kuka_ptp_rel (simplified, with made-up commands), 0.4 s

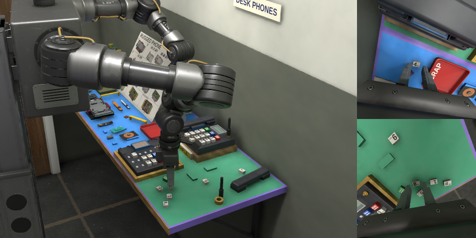R joints 83 24 -123 122 -61 -24 17, 363 -188 42, 0 0 -100, -23 -97 0, 28. L joints 87 22 -123 91 -56 -3 -91, 519 204 41, 0 0 -100, -94 -34 0, 28. Torso joints 810. Base. Camera 27 -1367 881, 26 85 -45, 96 -30 0

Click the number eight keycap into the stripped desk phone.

R: PTP_REL {A1 -2.29, A2 -0.28, A3 -0.36, A4 -2.47, A5 1.17, A6 -1.22, A7 -2.13}
L: PTP_REL {A1 -0.01, A2 -0.01, A3 0.00, A4 -0.06, A5 0.01, A6 0.04, A7 -0.04}
